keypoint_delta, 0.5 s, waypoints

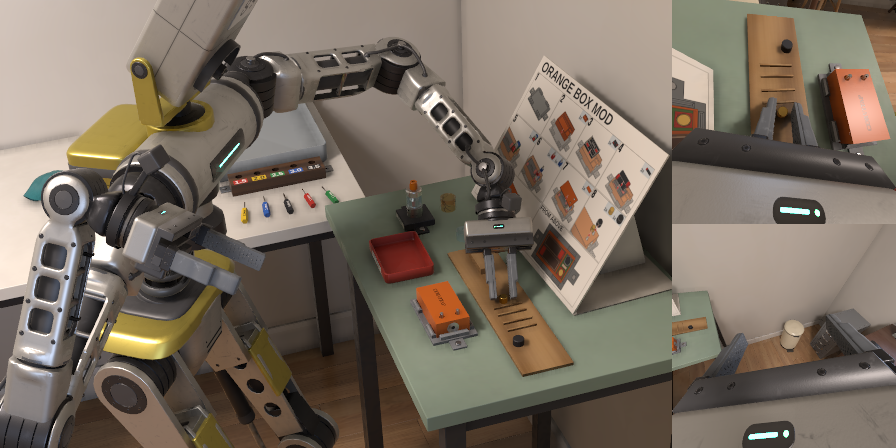R -163 659 952, 89 37 -28, -12 -39 -91, 110. L 188 1045 1392, -1 68 -73, -100 0 2, 22. Base. Camera 1910, -5 54 84, 100 9 0

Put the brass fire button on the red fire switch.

R500500500 L499489499520498499476498499 B500500500
